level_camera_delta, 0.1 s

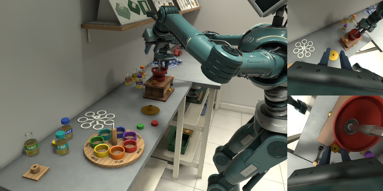R 122 433 1294, -1 100 -4, -91 -3 -41, 29. L 34 222 956, -25 75 61, 92 0 38, 31. Base. Camera 547, 0 42 91, 100 -1 0

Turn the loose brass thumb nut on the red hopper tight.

R500500500500533498472 B500500500
